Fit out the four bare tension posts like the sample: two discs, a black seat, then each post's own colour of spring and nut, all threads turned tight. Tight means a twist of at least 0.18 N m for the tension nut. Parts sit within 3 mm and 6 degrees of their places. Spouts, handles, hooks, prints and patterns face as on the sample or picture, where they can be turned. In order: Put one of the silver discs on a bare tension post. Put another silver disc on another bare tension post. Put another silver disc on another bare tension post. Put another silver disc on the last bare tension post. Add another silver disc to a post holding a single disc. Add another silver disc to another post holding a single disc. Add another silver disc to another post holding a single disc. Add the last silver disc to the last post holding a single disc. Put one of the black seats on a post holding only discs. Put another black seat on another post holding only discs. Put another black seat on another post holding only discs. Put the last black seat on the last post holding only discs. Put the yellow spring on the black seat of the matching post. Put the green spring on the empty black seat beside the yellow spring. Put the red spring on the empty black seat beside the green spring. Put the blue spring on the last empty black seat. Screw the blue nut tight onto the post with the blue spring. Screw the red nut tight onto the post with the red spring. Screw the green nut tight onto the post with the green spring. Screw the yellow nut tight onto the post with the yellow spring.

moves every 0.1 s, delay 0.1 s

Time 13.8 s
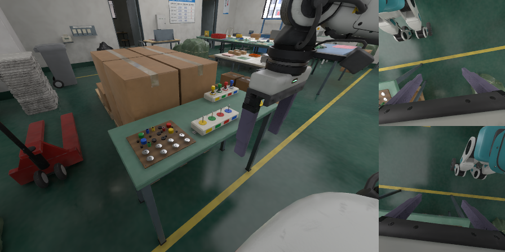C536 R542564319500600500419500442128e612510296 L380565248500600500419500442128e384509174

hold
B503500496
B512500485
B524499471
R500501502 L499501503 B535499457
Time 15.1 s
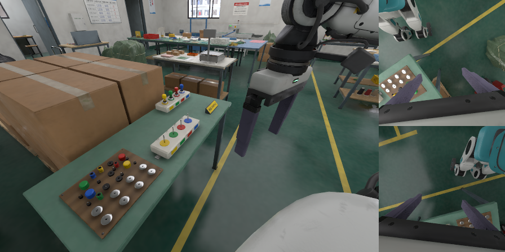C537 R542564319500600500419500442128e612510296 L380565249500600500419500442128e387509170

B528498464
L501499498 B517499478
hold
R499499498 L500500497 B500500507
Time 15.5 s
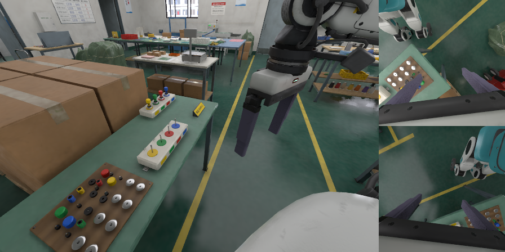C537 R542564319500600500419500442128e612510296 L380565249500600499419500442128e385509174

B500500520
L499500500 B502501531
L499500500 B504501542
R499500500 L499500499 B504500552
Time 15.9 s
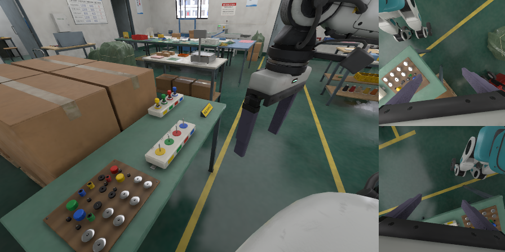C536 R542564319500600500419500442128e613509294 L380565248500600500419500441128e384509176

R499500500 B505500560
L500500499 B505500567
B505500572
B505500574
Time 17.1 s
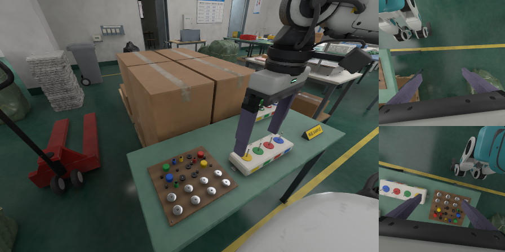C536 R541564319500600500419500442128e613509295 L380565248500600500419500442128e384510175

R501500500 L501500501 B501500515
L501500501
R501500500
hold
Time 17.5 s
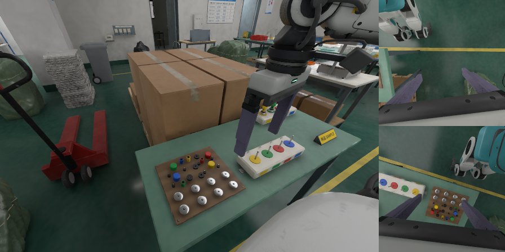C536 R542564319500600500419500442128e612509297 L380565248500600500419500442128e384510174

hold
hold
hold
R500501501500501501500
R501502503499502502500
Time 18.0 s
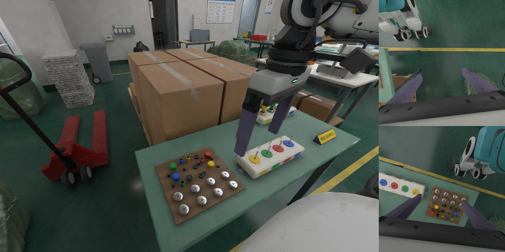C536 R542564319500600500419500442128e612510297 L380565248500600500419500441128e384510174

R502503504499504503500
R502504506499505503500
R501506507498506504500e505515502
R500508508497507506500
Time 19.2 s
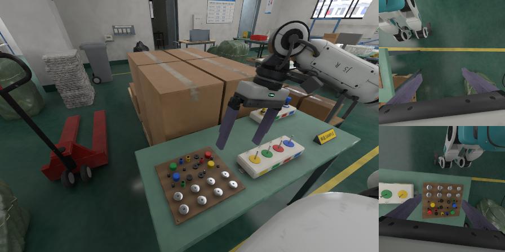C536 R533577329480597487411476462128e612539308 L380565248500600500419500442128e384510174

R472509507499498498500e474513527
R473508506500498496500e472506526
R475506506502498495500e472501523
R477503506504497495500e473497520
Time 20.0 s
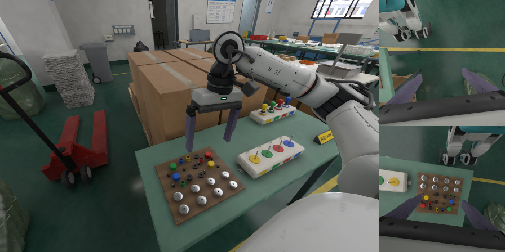C536 R513581334494600493411491456128e588542328 L380565248500600500419500441128e384510174

R492498504505499496500e485489506
R494498504504499497500e490491504
R496498503
R498499501501500499500
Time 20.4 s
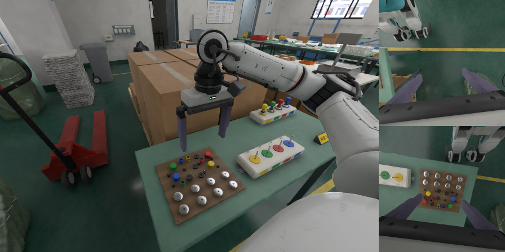C536 R509580336500600499411499454128e581538331 L380565248500600500419500441128e384509174

hold
hold
hold
R508512502500504501460
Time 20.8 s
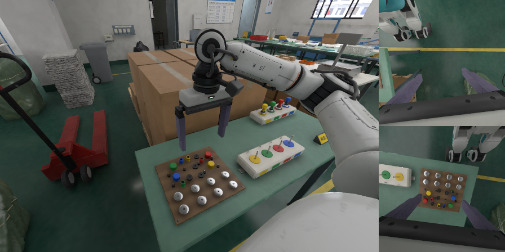C536 R509580336501600500411500454128e580537331 L380565248500600500419500441128e384509174

R517526504500508501460
R524536505500509500460
R528542507500510500500
R530546507500510500500
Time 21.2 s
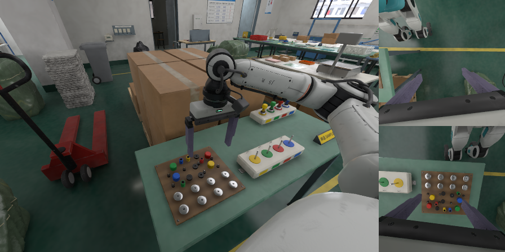C536 R517592338500600500406500465122e588541328 L380565248500600500419500442128e384509174

R530546507500509500460
R530545507500509500460
R528544507500510500460
R521537505501510500460
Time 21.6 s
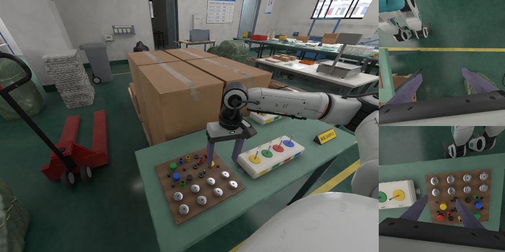C536 R531613342500600499402500479088e601544319 L380565248500600500419500441128e384509174

R514527503501508500460
R506514501500505500478
hold
R500500500
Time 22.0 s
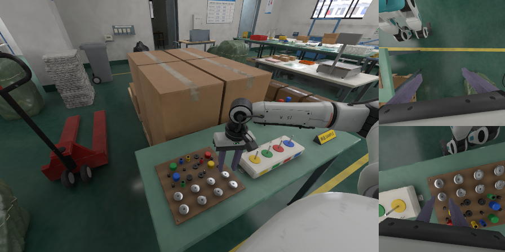C536 R536623343500600500401500490043e605545315 L380565248500600500419500441128e384509174

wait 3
R500512500
R500522499
R500520500
R500512500
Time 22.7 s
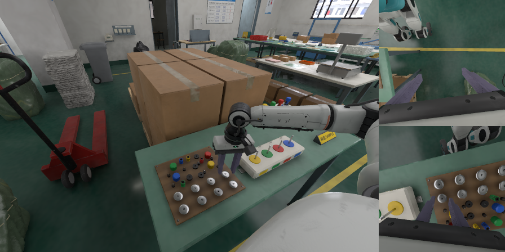C536 R536628343500600500401500489043e604546316 L380565248500600500419500441128e384509174

hold
R500501500
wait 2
R500500500500500500486
hold
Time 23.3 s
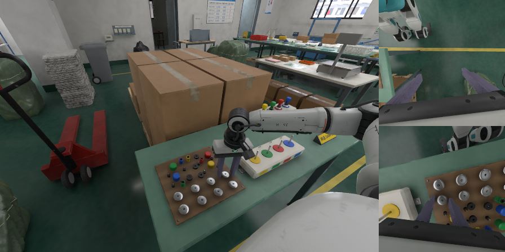C536 R536631343500600500401500489043e604547316 L380565248500600500419500441128e384509174

hold
hold
R499498500500500500494
R499489500
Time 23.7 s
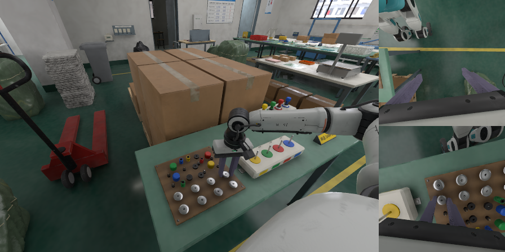C536 R536631343500600500401500489032e604547316 L380565248500600500419500441128e384509174

R501478501
R508470503
R516466506
R527470510
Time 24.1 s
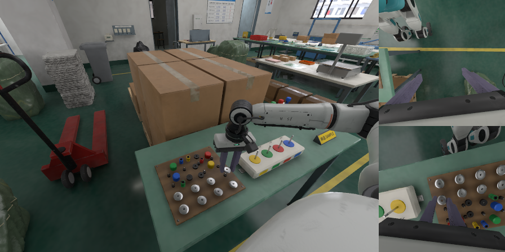C536 R537622343500600500401500489032e606545314 L380565248500600500419500441128e384509174

R535476514
R538478516
R539480517
R541487516
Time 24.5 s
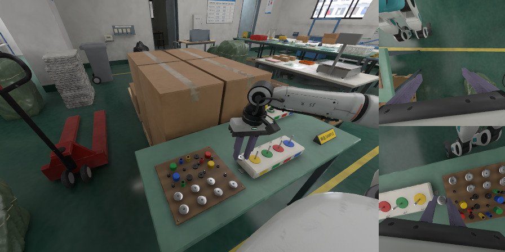C536 R551610349499600500401499489032e613540307 L380565248500600500419500442128e384509174

R539495516
R529504512
R517510508
R508508503
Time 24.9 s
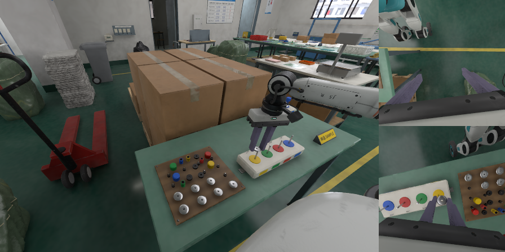C536 R567607356499600499401499489032e617538300 L380565248500600500419500441128e384509174

R502503501
hold
hold
hold
R500501499
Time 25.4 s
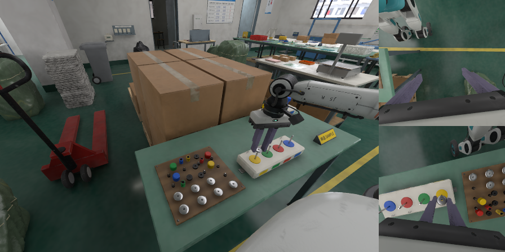C536 R569610357500600500401500489032e618537300 L380565248500600500419500441128e384509174

R500502499e502504500
R500503500
R500503501
R500505500
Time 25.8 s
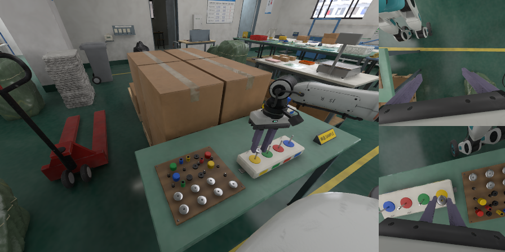C536 R569610357500600500401500489032e618538300 L380565248500600500419500441128e384509174

R500505500
hold
hold
hold
R500509500
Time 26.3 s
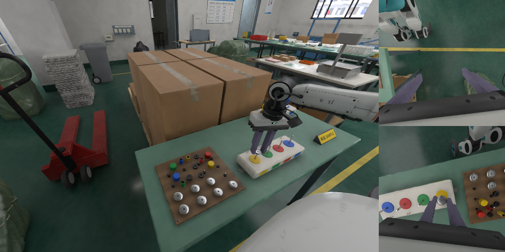C536 R569612357500600500401500489032e618538300 L380565248500600500419500441128e384509174

R500518500
R500521500
R500520500
R500514500
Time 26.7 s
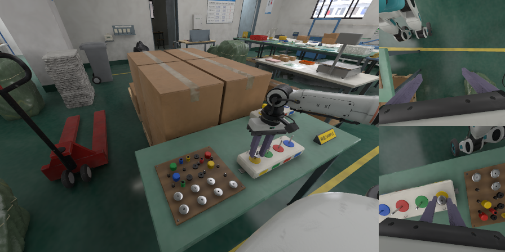C536 R569618357500600500401500489032e617539301 L380565248500600500419500442128e384509174

R500507500500500500510
R500503500500500500509
hold
hold
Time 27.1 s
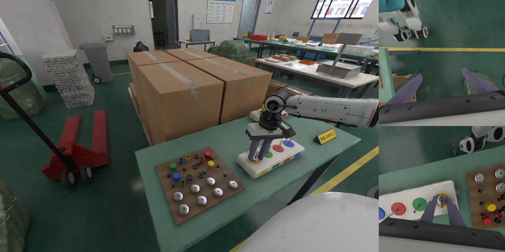C536 R569623357500600500401500489032e617539301 L380565248500600500419500441128e384509174

hold
hold
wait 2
R500485500
R500470500
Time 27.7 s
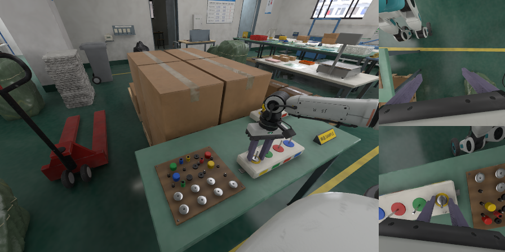C536 R569623357500600500401500489041e617539301 L380565248500600500419500441128e384509174

R498463498500502500500
R494464494500503500500
R483479484500505500500
R471497474500507500500
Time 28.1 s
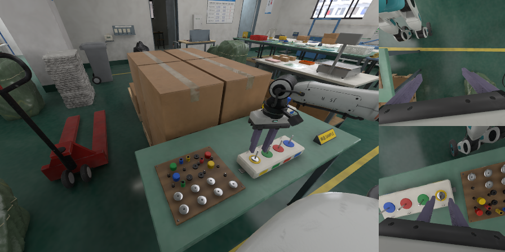C536 R568608356500600500400500492041e618538299 L380565248500600500419500441128e384509174

R465512469500508500500
R464522468499508500500
R464526468499507500500
R465526469499507500500
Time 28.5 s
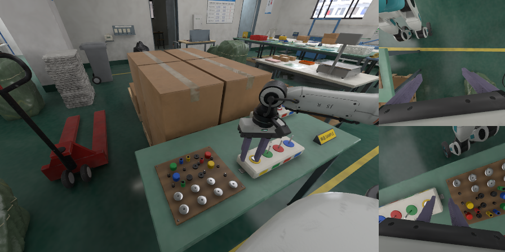C536 R554611343500600500400500503041e616539302 L380565248500600500419500441128e384509174

R473524476500508501500
R483520485500507501500
R492511492499504501500
hold
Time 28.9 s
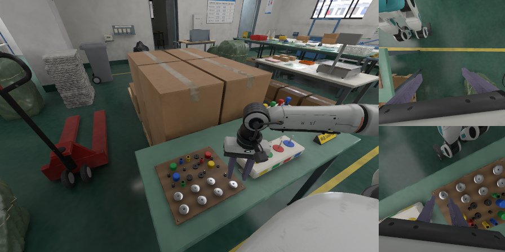C536 R542622332500600500401500514041e612542308 L380565248500600500419500442128e384509174

hold
R500500500500500500500
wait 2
R501512501
R501523501
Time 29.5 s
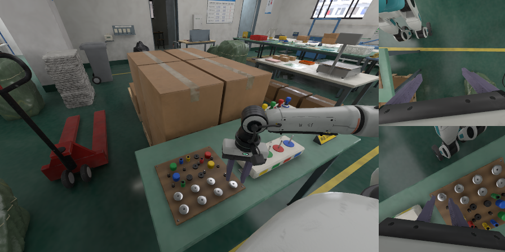C536 R541623331500600500401500515041e612542308 L380565248500600500419500441128e384509174

R500520500
R500511500
R500505500
hold
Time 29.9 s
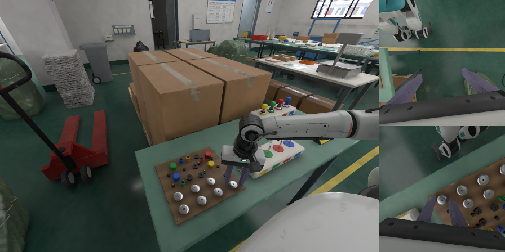C536 R541630331500600500401500515041e611543310 L380565248500600500419500441128e384509174

hold
hold
R500500500500500500487
hold
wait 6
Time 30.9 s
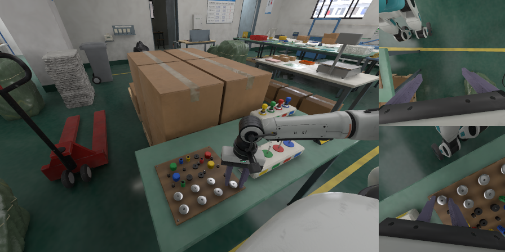C536 R541631332500600500401500515040e610543310 L380565248500600500419500441128e384509174

hold
hold
R500492500500500500494
R500479500
R505470504
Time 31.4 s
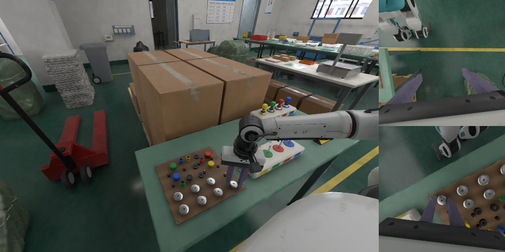C536 R541629331500600500401500515032e611543309 L380565248500600500419500441128e384509174

R515466511
R525468519
R533473524
R537477528e512496483
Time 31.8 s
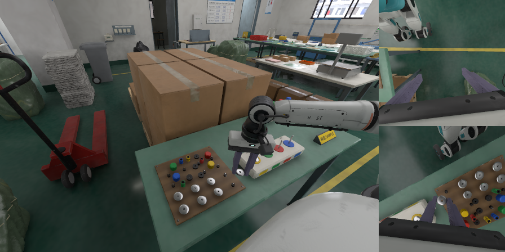C536 R547615336500600500401500515032e615539304 L380565248500600500419500441128e384509174

R539479529e509500487
R540485530
R542494531
R543499532
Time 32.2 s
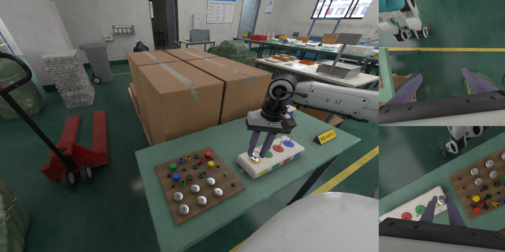C536 R564607349499600499401499515032e619538298 L380565248500600500419500442128e384510174

R542500532
R535504527
R524510518
R513511510
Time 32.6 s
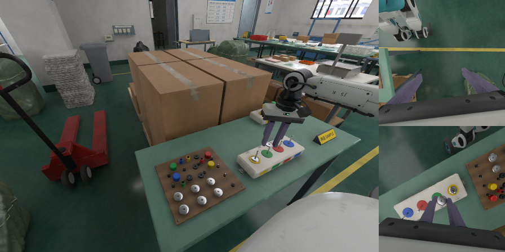C536 R582607363499600499401499516032e619538298 L380565248500600500419500441128e384510174

R505506504
hold
hold
hold
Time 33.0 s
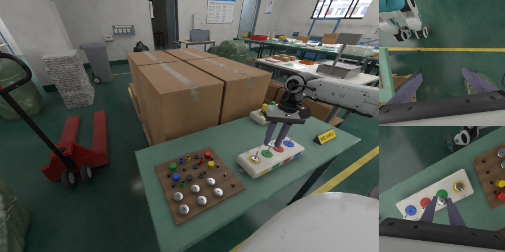C536 R585610365500600500401500515032e619538298 L380565248500600500419500441128e384510174

R500502500
R499504500
R499505500
R500505500
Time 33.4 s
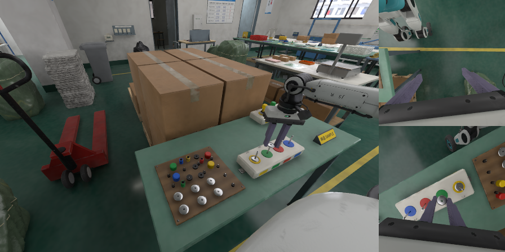C536 R585611365500600500401500515032e619538298 L380565248500600500419500441128e384510174

R500504500
hold
hold
R500509500
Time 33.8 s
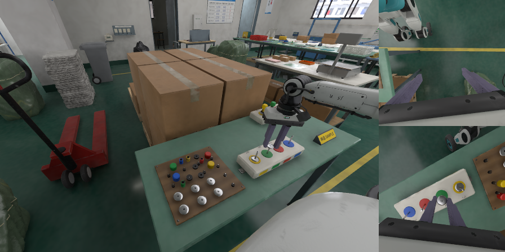C536 R585612365500600500401500515032e618538298 L380565248500600500419500441128e384510174

R500518500
R500521500
R500520500
R500514500
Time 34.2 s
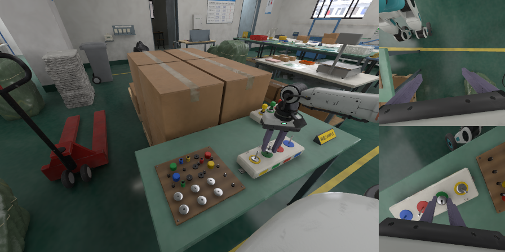C536 R585620365500600499401500515032e618538299 L380565248500600500419500442128e384510174

R501507500501500500510
R501503500500500500508
hold
hold
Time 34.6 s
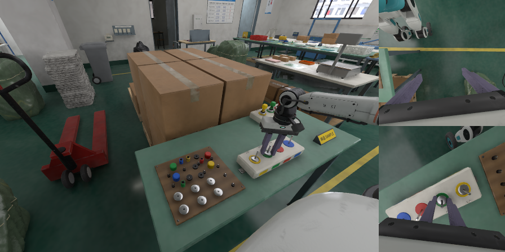C536 R585623365500600500401500515032e618538300 L380565248500600500419500441128e384510174

hold
hold
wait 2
R500486500
R499471500500500500503
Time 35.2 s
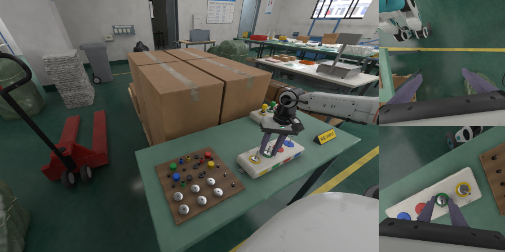C536 R585623365500600500401500515040e618538300 L380565248500600500419500441128e384510174

R497463498501501500500
R494463495e503501496
R482475488500502500500e502503497
R469491479499503500500
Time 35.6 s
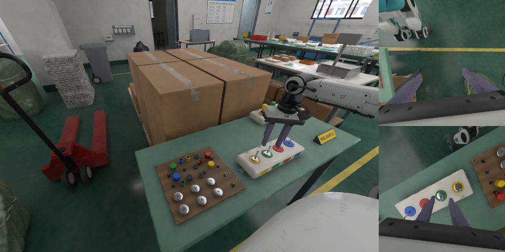C536 R584608364500600501401500516043e619538297 L380565248500600500419500441128e384510174

R461500473499502500500
R457502471499502500500
R456505470499503501500
R456508470500503501500
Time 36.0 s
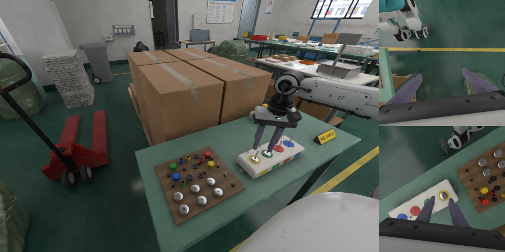C536 R568606353501600500402501520043e619538298 L380565248500600500419500441128e384509174

R457512471500503501500
R458515472499503500500
R458517472499503500500
R458517472
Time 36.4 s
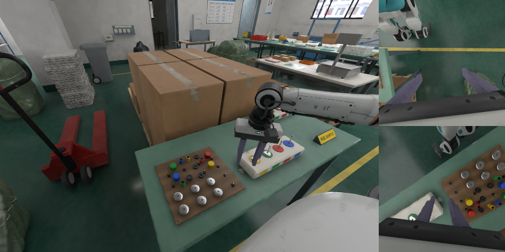C536 R549611340501600500403501525043e615539304 L380565248500600500419500441128e384509174

R458517472500502501500
R460517473500503501500
R470516479499503501500
R480515486499503501500e483506514
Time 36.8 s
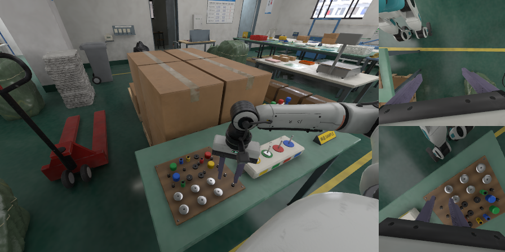C536 R531619327500600501404500528043e605545316 L380565248500600500419500441128e384509174

R490509493
hold
R501500500500500500500
hold
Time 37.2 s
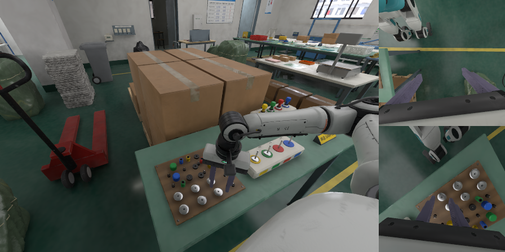C536 R526623323500600500405500531043e600547319 L380565248500600500419500442128e384509174

R500502500
R500512500
R500522500
R500520501
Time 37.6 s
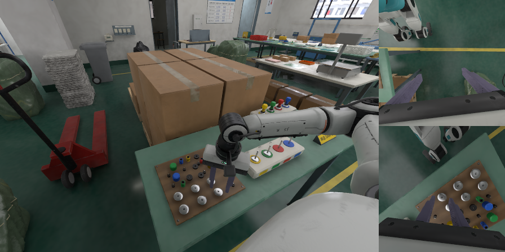C536 R526625324500600500405500531043e600547319 L380565248500600500419500441128e384509174

R500512500
R500505500
hold
hold
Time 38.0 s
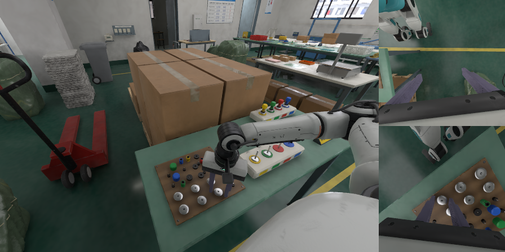C536 R526631324500600500405500531043e599549320 L380565248500600500419500441128e384509174

R500499500500500500485
hold
hold
hold
hold
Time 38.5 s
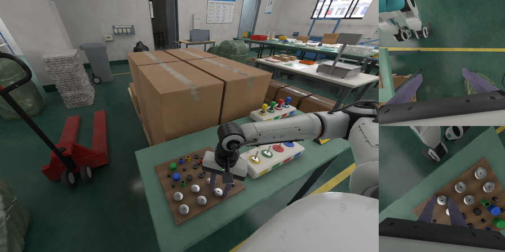C536 R526631324500600500405500531032e599549320 L380565248500600500419500441128e384509174

hold
R500498500500500500495
R500487500
R502474501
R510470506
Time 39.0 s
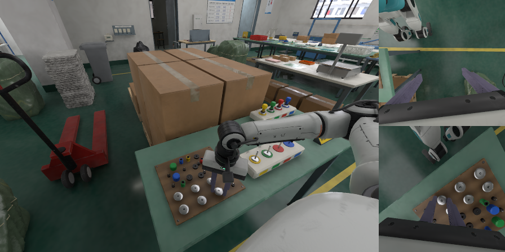C536 R526628324500600500405500531032e600548319 L380565248500600500419500441128e384509174

R520472513
R532477520
R540482525
R542485527
